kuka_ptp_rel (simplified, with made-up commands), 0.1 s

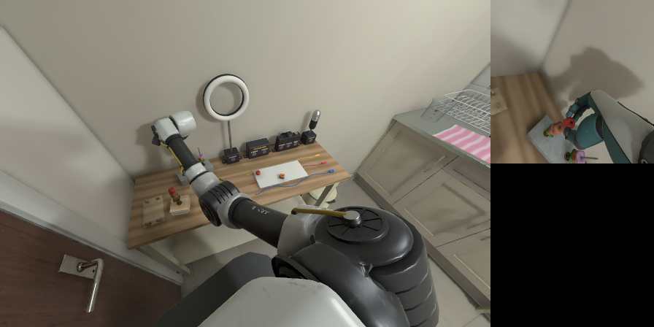R joints 49 -10 63 0 -76 -10, 670 -114 179, 0 1 -100, 96 27 0, 16, tips 14 32 124, 23 63 125, 6 62 125, -10 43 56, -22 42 51. Torso joints 455. Base. Head -36 47. Camera 56 -49 697, 55 -40 -74, -59 -81 0

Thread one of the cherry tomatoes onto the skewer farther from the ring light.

PTP_REL {A1 -0.25, A2 -0.07, A3 0.05, A4 -0.08, A5 0.20, A6 -0.01}
GRIP(1.3)
